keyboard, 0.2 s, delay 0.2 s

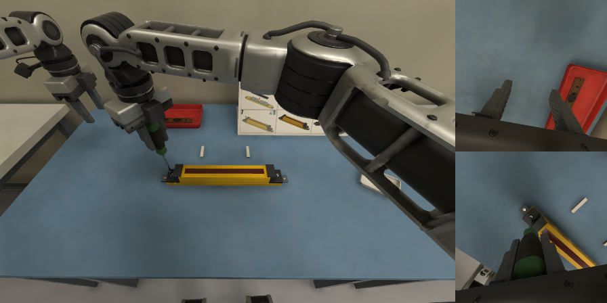R -168 295 295, 0 100 0, 57 0 82, 29. L -399 315 436, 0 100 1, 0 -1 100, 57. Base. Head -2 49. Camera 466, 0 75 66, 100 0 0

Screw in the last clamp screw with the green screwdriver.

R> e25 x10
